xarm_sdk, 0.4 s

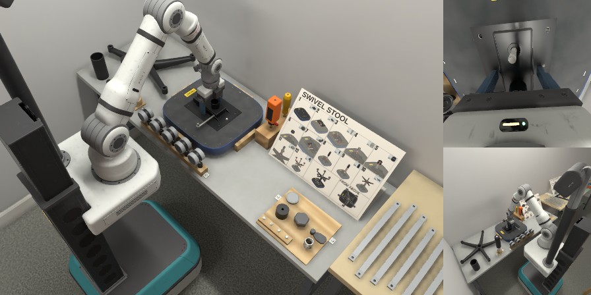R 550 56 755, 0 1 -100, 100 1 0, 84. Base. Camera -239 -814 1965, 43 44 -79, 72 -70 0
arm.set_servo_cartesian([550.0, 55.9, 755.3, -179.8, -0.3, 90.8])
arm.set_gripper_position(650)
base.move(0.0, 0.0, 0.0)

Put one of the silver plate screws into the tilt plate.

arm.set_servo_cartesian([549.5, 54.5, 786.0, -179.8, -0.3, 90.8])
base.move(0.2, 0.0, 0.0)
